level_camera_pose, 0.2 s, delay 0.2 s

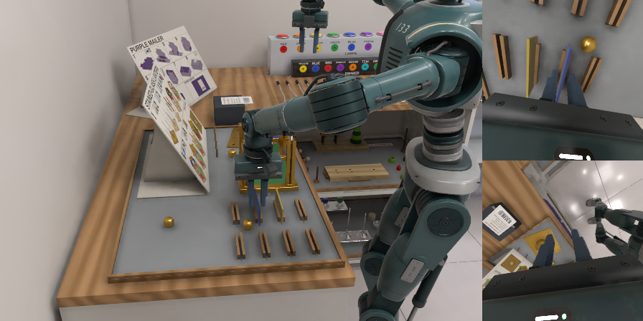R 222 380 1535, 0 100 0, 97 0 -26, 32. L 36 613 962, 0 100 0, -100 0 -9, 18. Base. Camera 665, 0 46 89, 100 1 0
R555595634500600500597500474032 L509653491500600500400500491018 B500500500

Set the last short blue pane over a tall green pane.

L509653491500600500400500491000
